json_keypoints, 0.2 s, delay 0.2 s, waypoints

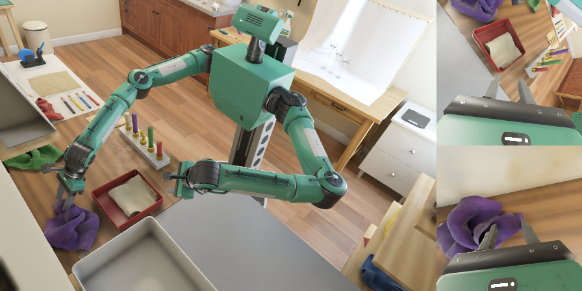R 903 -89 840, 50 1 -87, 0 -100 -1, 53. L 625 187 1005, 7 -64 -76, -65 -61 45, 41. Base. Camera 988 639 1727, -58 -46 -67, -71 69 14
{"right": {"points": [843.6, -90.3, 944.0, 902.9, -52.3, 840.1, 903.2, -125.7, 839.4]}, "left": {"points": [617.0, 263.9, 1097.0, 604.8, 168.3, 1019.2, 644.7, 205.3, 991.5]}, "base": [0.0, 0.0, 0.000]}

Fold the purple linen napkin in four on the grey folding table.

{"right": {"points": [851.2, -90.2, 933.0, 910.4, -51.6, 829.3, 911.4, -125.1, 828.6]}, "left": {"points": [616.9, 263.4, 1097.4, 604.5, 168.2, 1019.2, 644.8, 205.1, 991.8]}, "base": [-0.1, 0.0, 0.000]}
